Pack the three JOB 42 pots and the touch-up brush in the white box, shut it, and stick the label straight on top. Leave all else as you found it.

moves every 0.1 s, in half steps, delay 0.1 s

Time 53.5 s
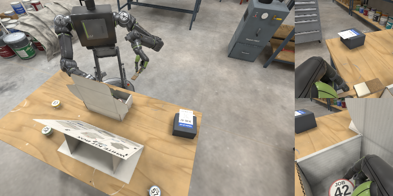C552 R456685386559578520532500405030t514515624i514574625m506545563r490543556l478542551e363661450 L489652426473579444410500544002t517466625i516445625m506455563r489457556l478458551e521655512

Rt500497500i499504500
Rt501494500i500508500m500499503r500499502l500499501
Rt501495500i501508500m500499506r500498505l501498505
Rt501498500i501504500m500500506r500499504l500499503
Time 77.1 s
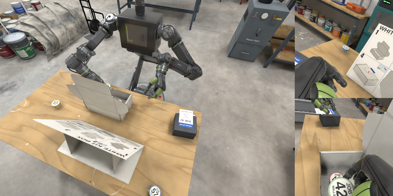C552 R440659397532591525563500422028t515516624i515574625m506545563r490543556l478542551e391648468 L503647374429557459449500586015t515474625i515432626m507456574r490460566l478461559e584663437

L500498500
R499498501
R496498502
hold
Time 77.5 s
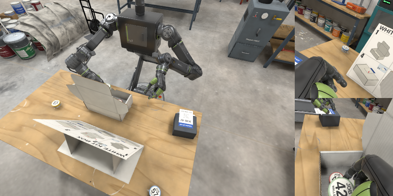C552 R440659397532591525562500422028t515516624i515574625m506545563r490543556l478542551e391648468 L504647373429557459449500586015t515474625i515432626m507456574r490460566l478461559e584663437

hold
hold
R504526501
R508556500
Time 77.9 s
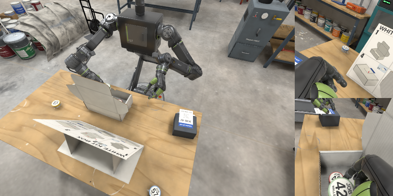C552 R440660396532591525562500422028t515516624i515574625m506545563r490543556l478542551e391648468 L504647373429557459449500586015t515474625i515432626m507456574r490460566l478461559e584663437

R506570500
R501570501
R500566503
R500558503
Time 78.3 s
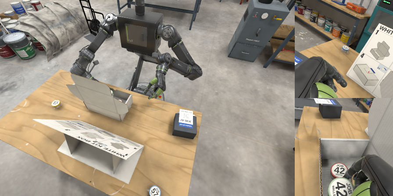C552 R441676396532591526563500422028t515516624i515574625m506545563r490543556l478542551e392655471 L504647373429557459449500586015t515474625i515432626m507456574r490460566l478461559e584663437

R500548503
R499536501
R499520501
hold
